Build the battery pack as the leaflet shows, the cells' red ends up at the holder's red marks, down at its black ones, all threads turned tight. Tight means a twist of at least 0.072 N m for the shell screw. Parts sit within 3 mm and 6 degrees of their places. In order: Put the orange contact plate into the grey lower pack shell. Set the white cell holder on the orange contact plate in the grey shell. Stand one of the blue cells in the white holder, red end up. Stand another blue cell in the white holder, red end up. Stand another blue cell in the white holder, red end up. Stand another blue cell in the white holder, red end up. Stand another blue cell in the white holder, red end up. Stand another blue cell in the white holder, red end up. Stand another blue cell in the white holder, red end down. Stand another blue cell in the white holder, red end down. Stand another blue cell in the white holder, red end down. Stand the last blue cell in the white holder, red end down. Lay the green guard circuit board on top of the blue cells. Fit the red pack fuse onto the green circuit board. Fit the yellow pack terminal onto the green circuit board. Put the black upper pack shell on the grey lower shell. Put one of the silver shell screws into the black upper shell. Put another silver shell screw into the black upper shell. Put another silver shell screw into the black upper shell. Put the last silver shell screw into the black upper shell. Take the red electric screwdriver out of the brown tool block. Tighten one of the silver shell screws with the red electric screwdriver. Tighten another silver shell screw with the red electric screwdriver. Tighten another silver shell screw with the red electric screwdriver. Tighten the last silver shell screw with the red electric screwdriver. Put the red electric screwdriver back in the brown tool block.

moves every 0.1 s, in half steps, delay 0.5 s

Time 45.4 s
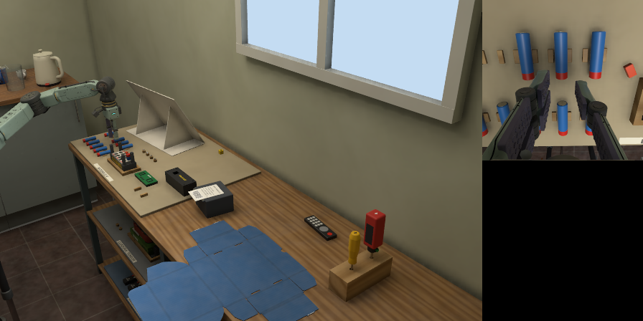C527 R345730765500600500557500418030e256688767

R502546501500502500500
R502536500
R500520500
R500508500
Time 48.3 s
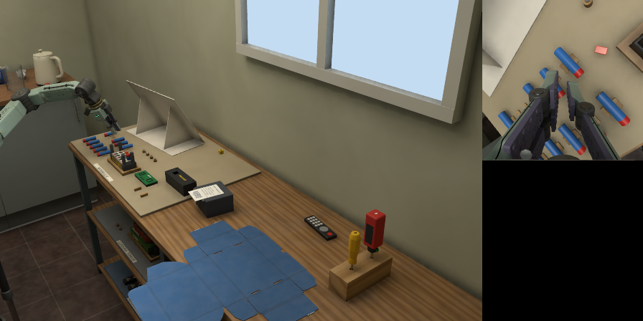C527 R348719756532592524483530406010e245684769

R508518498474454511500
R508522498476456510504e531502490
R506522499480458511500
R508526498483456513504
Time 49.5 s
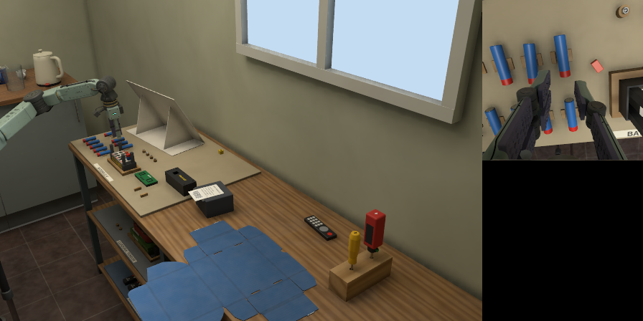C527 R351725755504600504548502412029e262686764

R500504500e498494500
R500522500
R500540502
R500544502
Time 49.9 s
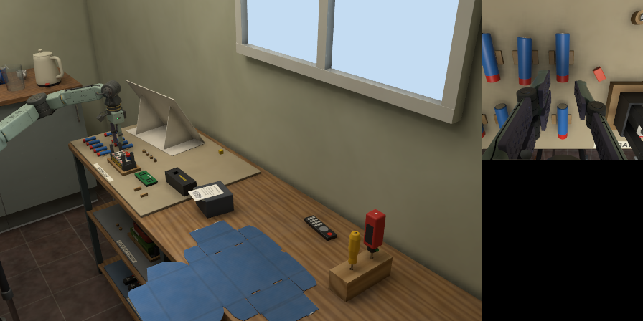C527 R352731755500600500557500418029e264689764

R500536502
R500520500
hold
R500500500500500500482
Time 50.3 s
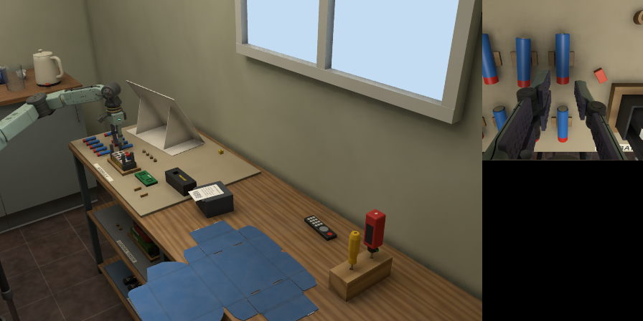C527 R352733755500600500557500418029e264689764

hold
hold
hold
hold
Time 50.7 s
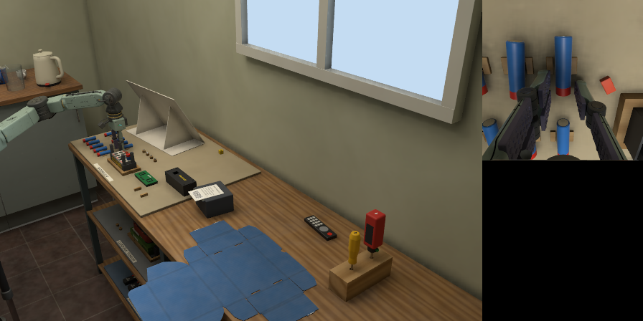C527 R352739755500600500557500418029e263693765

hold
hold
hold
R500474498500502500500
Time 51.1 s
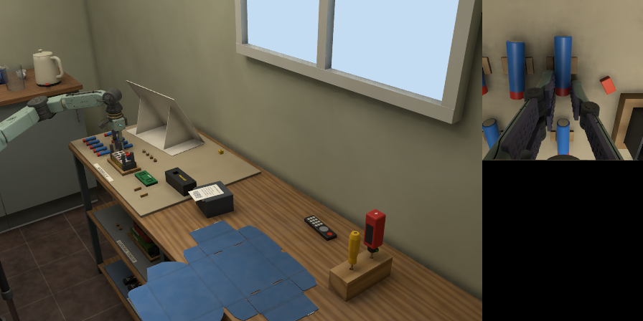C527 R352739755500600500557500418018e263693765

R500446498502506500500e500466492
R502426491510526491500
R504424483521550484500
R504440476528566481500
R506460474531574478500e463478509
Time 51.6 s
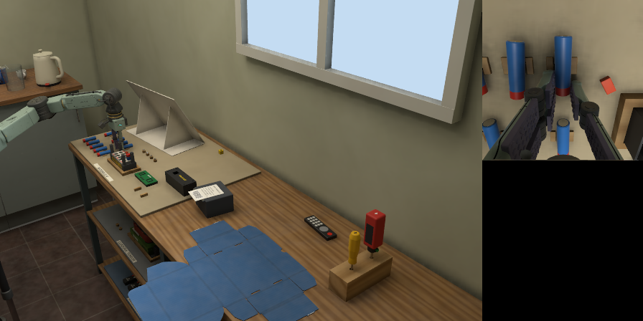C527 R352739755500600500557500418017e263693765

R506474474535578477500e456486513
R505480472538578480500e458492513
R505482472544574487500e469490508
R505484472552568493500e476480502
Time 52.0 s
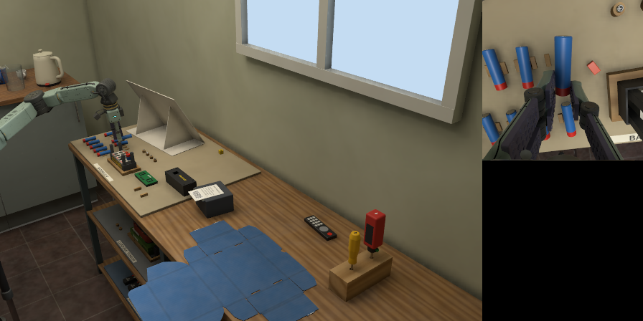C527 R352725752509599509536505407017e262686764

R505484472559564496500e484468494
R505484472564564498500e488472493
R505482472564560500500e496494499
R505484472566558502500e499502502
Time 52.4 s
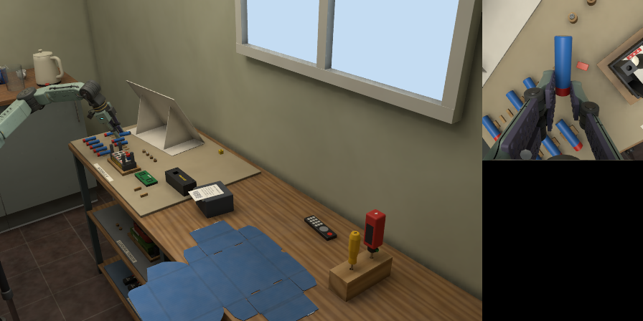C527 R354719747532592524484530406017e253683767

R505482472569556503500e501510504
R503482472569554503500e496500501
R505482470571552505500e500504500
R505482472574548506500e502508501
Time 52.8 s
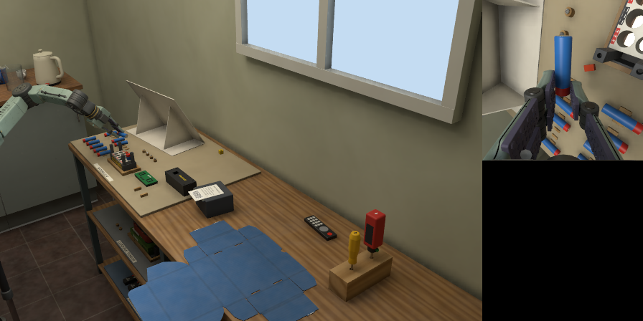C527 R355716741549577541448564443017e250677766

R505484472576538508500e517508496
R503484472583530510500e531502490
R505482470585522511500e545494482
R505484470583516512500e548488478
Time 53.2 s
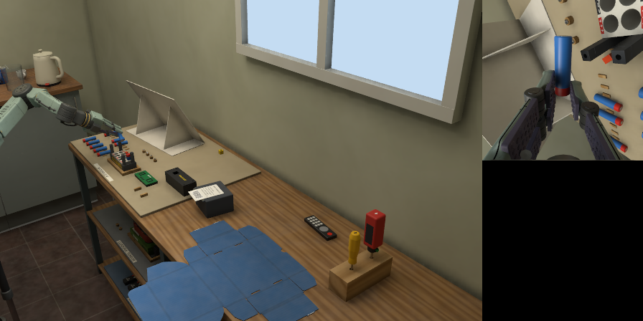C527 R356712735567555551435576504017e250678766

R503490472579512511500e544486479
R502498477570510509500e537500484
R502510483549508506500e528506489
R501522489530504505500e521504493
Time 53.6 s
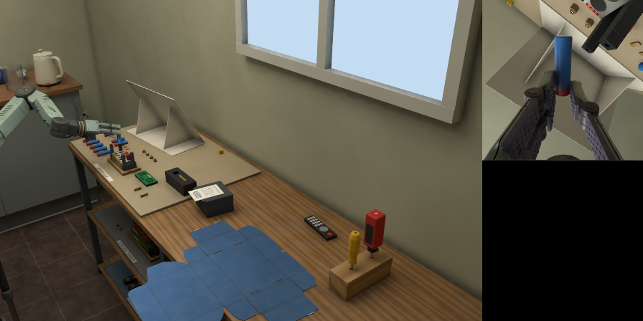C527 R357709729578530556438553558017e252679766

R501516496515502502500
hold
R500500500
hold
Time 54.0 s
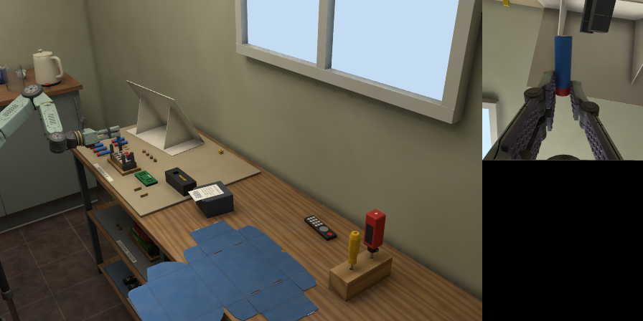C527 R357707724581505558442510581017e261677762

R500504500
R500518500
R500534500500500502500
R500540500
R500536500
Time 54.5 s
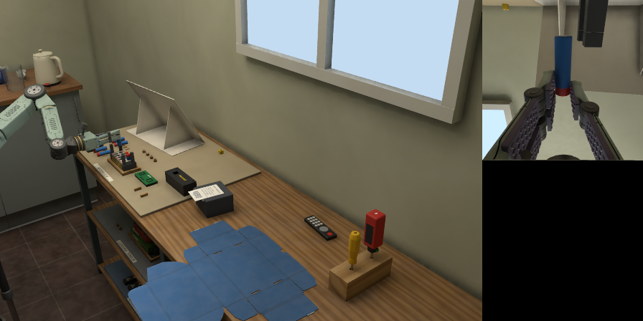C527 R358710723582500557443501582017e264678761

R500528500
R500520500
R500512500
R500504500
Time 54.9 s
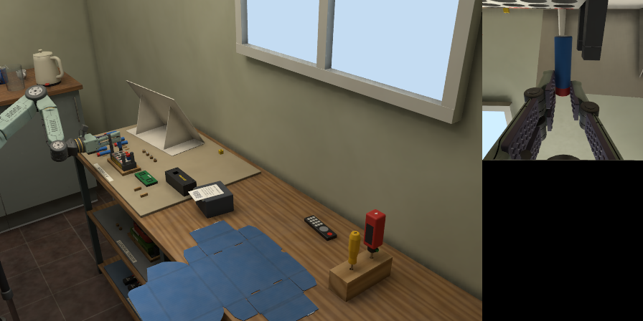C527 R358714723582501557443501582017e266680761

hold
hold
R500502500
R500504500500500500510
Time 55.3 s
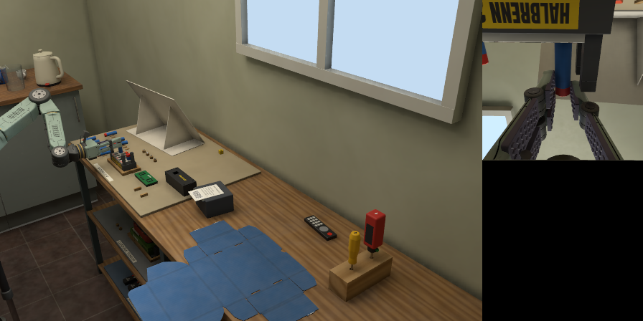C527 R358720723582501557443500582017e268683761

R500504500500500500506
hold
hold
hold
hold
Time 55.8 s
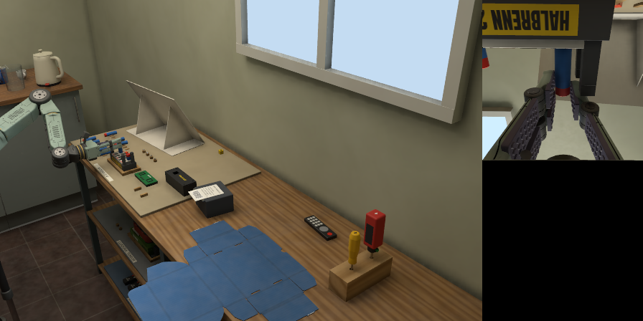C527 R358720723582501557443500582017e268684761

hold
hold
hold
R499476504493498498500
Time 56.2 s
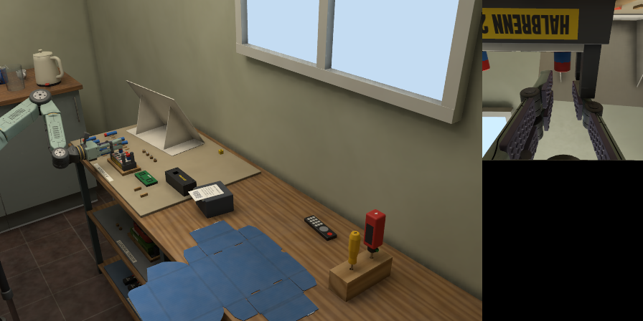C527 R358721723582501557443500582023e268684761

R498458509481498497500
R495460520457494494500
R491482531434490492503e447544536
R489500538419486489500
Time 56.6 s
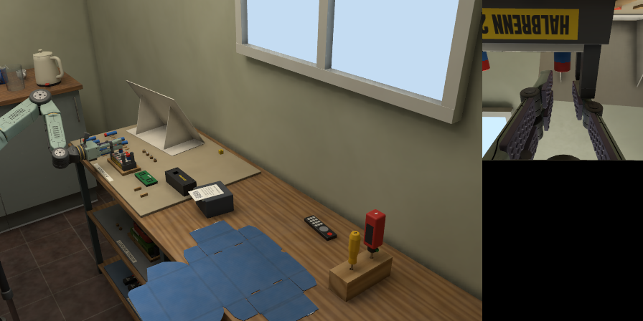C527 R358721723582501557443500582023e268684761

R487506540414484487503
R487510540415478489500
R488514542413470489500
R488514542418460492500
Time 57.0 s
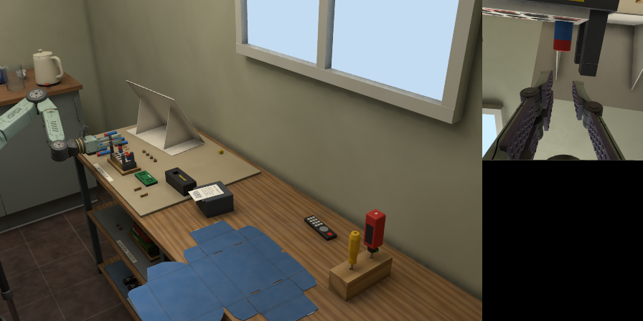C527 R357715725581508558441514580023e263684763

R488516542422452493500e511550495
R489514540427446496500e508500498
R487514540429444497500e493456504
R485512539432442499500
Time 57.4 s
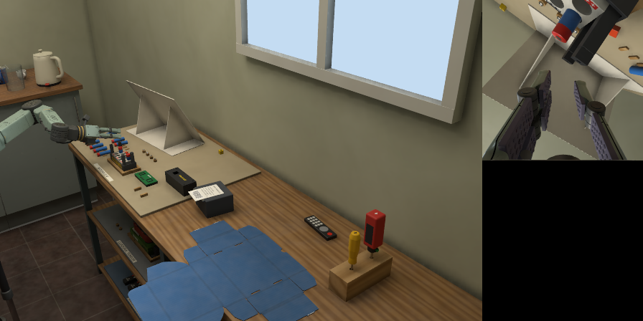C527 R355715733576536555436559549028e253701770

R486512541430438499503
R489514538433436503500
R487512540435432504500
R487512538442430508500
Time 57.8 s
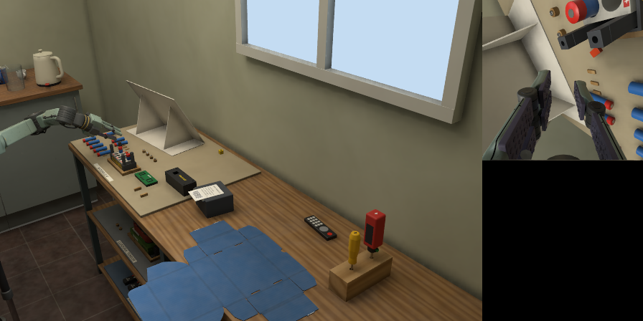C527 R352719741561563548435574486028e253711770

R487514540450426513500
R489514538459424519500e478386510
R485514539465420523500e447298509
R480510542469422524500e471342493
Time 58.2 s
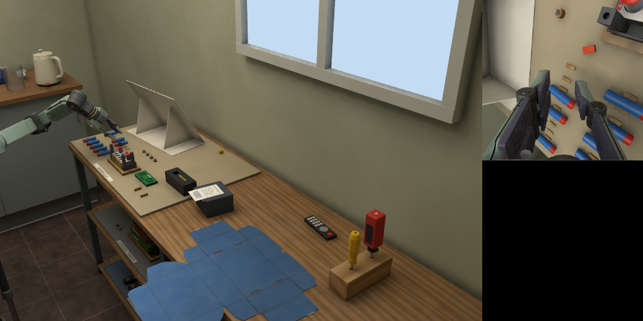C527 R349721750543584534455553428031e254712770

R486520534470430520500e502432483
R496528524479450514500
R495530514490470509500
R497522505495486505500
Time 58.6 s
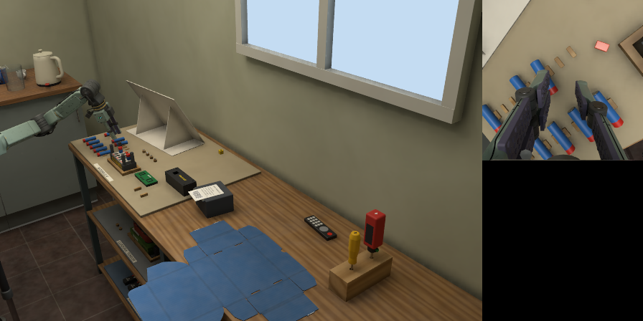C527 R347724757521596516498517401031e257708769

hold
hold
hold
R499522502500504500500
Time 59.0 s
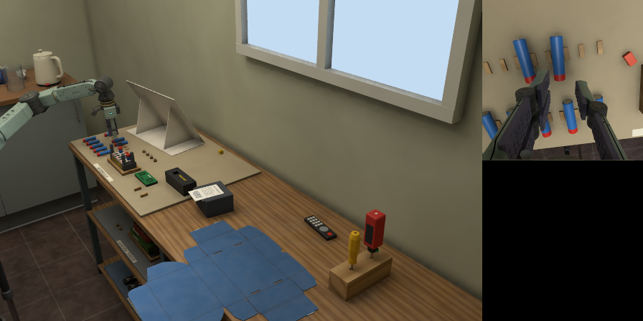C527 R344728764502600502544501410031e255687767

R499542504500506498500
R499548504
R500534502
R500520498e500504502
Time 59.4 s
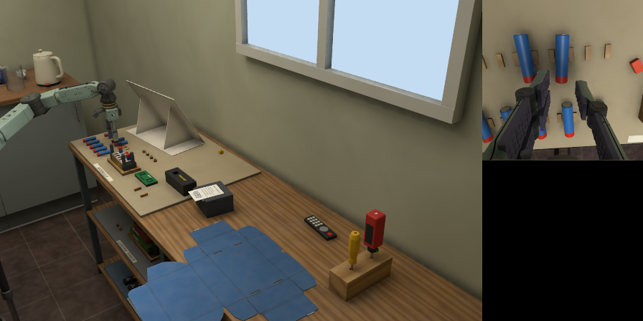C527 R344731765500600500550500413031e256689768

hold
hold
R500502500500500500479
hold
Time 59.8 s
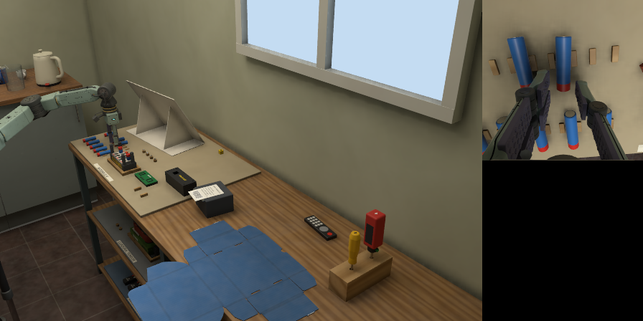C527 R343737766500600500547499412031e254693769

hold
hold
hold
R502502500
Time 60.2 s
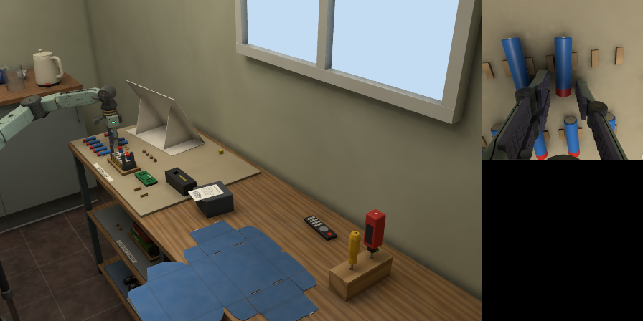C527 R343739765500600500547500412031e254693769

hold
hold
R501474498502504500500
R502448493505514497500
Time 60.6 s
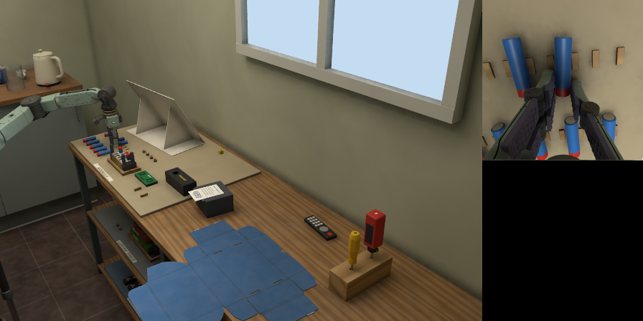C527 R343739766500600500547500412018e254693769

R508434482515536488500
R513438468524558482500e481466499
R517444461531572478500e471470501
R516450459535578477500e466480504
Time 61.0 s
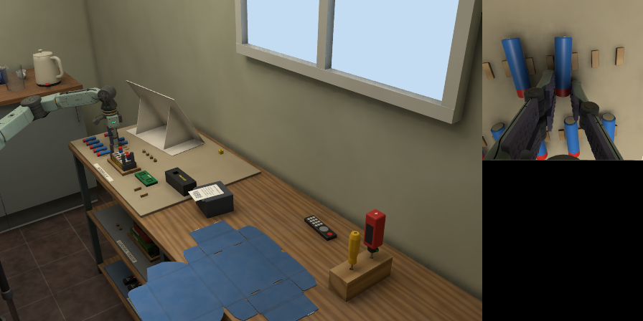C527 R343739765500600500547500412017e254693769

R518456456538578478500e466484504
R518458456543578481500e469480502
R518458456552572487500
R518458456560568491500
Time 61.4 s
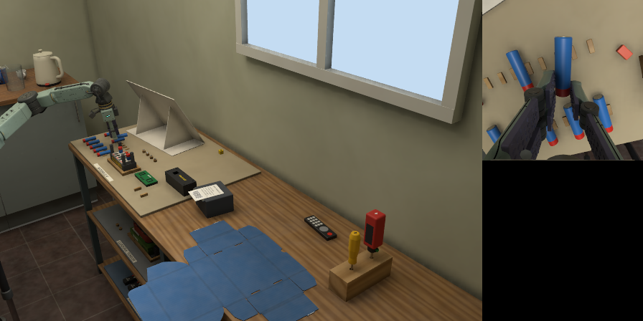C527 R346727761511599511519509402017e252688768

R517462454565564498500
R517468454568562501500e512482491
R518472450573558502500e523496494
R520476450573556502500e526504496
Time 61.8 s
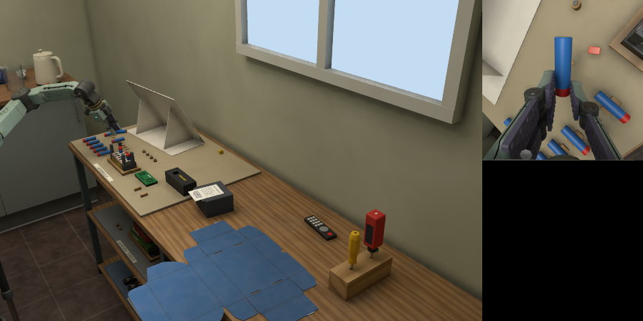C527 R349717752536589526468539414017e246683769

R520480450575552504500e530506495
R520486448578550505500e531502490
R519492446580544507500e536502489
R521494443582540508500e546506486
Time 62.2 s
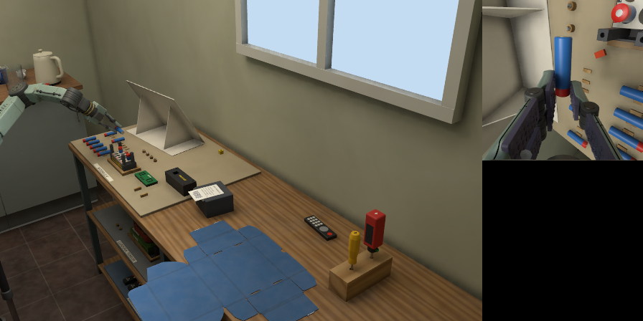C527 R353710742554571545438570463017e246677767

R521498443585530511500e562494474
R519502446585520511500e573486461
R517504446583514510500e575494461
R515510453572512509500e565506465
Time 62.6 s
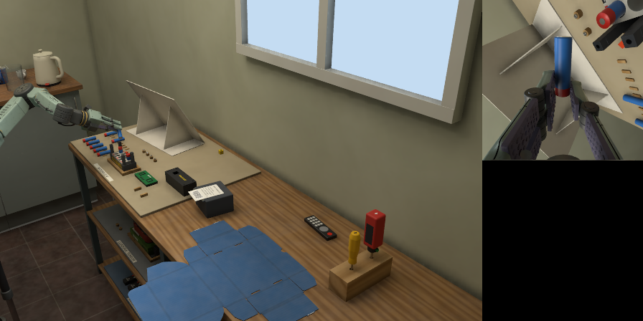C527 R357706732571546554434570528017e252677765

R512520466553508507500e550518477
R507526480532504504500e533516485
R504520491515502502500e516510492
hold
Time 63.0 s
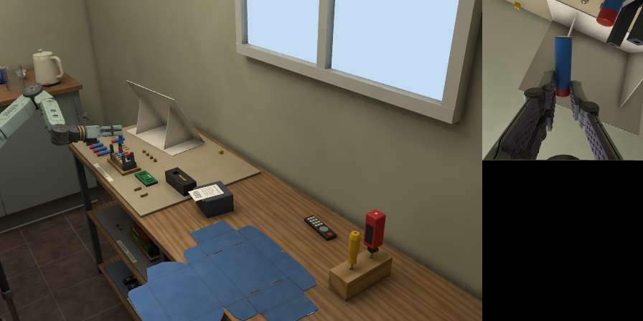C527 R362706720579517558439531573017e264676760

hold
R498500500500500500500
hold
R500504500
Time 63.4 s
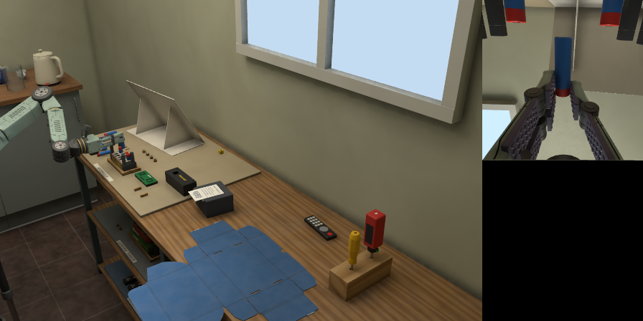C527 R364710713582501557443501582017e275679755

R502518501
R502534501
R500540502
R500536500
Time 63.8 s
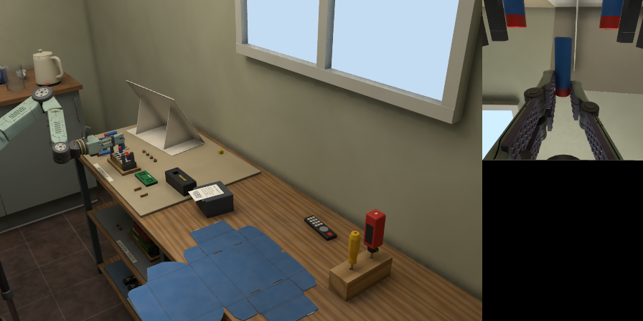C527 R364710713582501557443500582017e276679754

R500528500
R500520500
hold
hold
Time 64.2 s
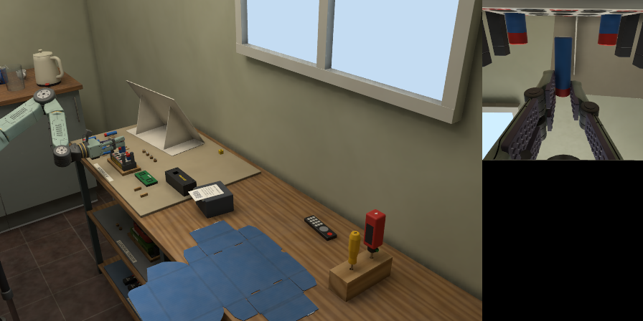C527 R364715713582501557443500582017e277681754

R500500500
hold
R500502500
R500514500
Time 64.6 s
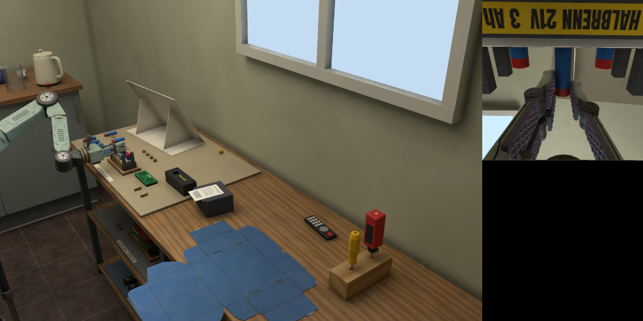C527 R364720714582501557443501582017e279684754

R500526500
R500534500
R500530500500500500510
R500520500500500500506
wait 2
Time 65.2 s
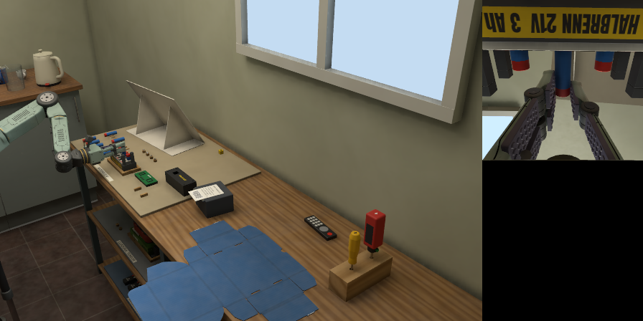C527 R364721714582501557443501582017e279685754

hold
hold
R500472500
R497446503496500499500
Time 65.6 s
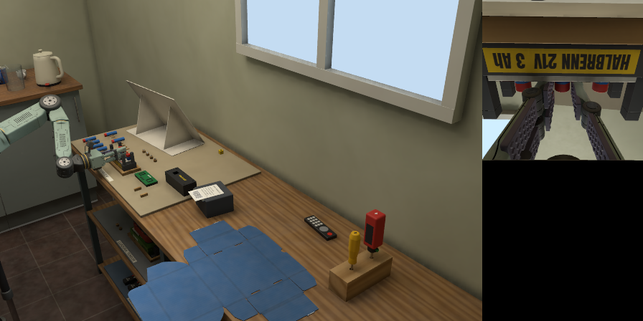C527 R364727714582500557443501582024e281689754

R482436519472496497500
R467444539447492493503e428508549
R454460555427488489500e410538562
R447474559418486488500e404568561
